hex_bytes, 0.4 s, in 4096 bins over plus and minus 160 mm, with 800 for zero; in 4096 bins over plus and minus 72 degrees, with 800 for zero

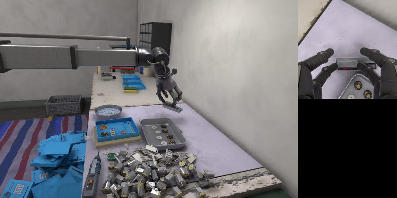R 123 307 807, 31 88 36, 76 0 -65, 52, tips 18 -34 147, 18 34 147, -18 28 148, -18 -29 149. Camera 415, 2 36 93, 100 -5 0

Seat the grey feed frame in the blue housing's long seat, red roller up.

5FE73F6EB94580A5AC950800800800800800800800800800800800800
